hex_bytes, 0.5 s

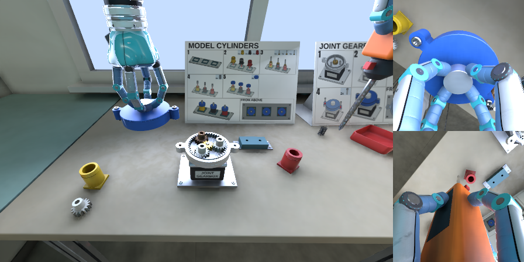R 243 -4 209, 0 100 0, 1 0 100, 35, tips 0 -24 122, 23 0 122, 0 24 122, -25 0 122. L -110 131 291, -1 100 0, 0 0 100, 27, tips 0 20 123, 21 0 123, 0 -20 123, -19 0 122. Base. Head 0 35. Camera 1160, 0 58 82, 100 0 0

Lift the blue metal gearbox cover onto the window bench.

800800800800800800D71800800800800800800800800800800800800A18875C7C81B7F7800E88800800800800800800800800800800800800800800800800800
